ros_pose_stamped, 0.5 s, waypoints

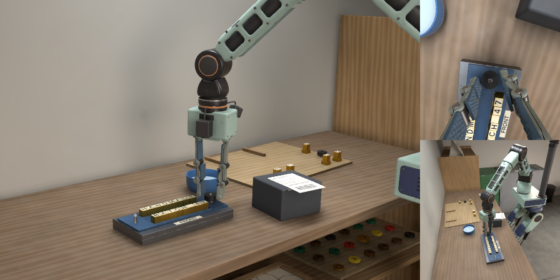R 446 350 862, 0 0 -100, -91 -42 0, 35. Base. Camera -522 1166 1298, 74 -62 -25, -64 -77 2
pose: {position: {x: 0.4463, y: 0.3499, z: 0.8622}, orientation: {x: -0.842, y: 0.540, z: 0.000, w: 0.000}}
gripper: {position: 0.0347}
base: {forward: 0.0000, left: 0.0000, turn_left: 0.000}

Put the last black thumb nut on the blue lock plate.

pose: {position: {x: 0.4466, y: 0.3494, z: 0.8729}, orientation: {x: -0.841, y: 0.541, z: 0.000, w: 0.000}}
gripper: {position: 0.0339}
base: {forward: -0.0001, left: 0.0001, turn_left: 0.000}
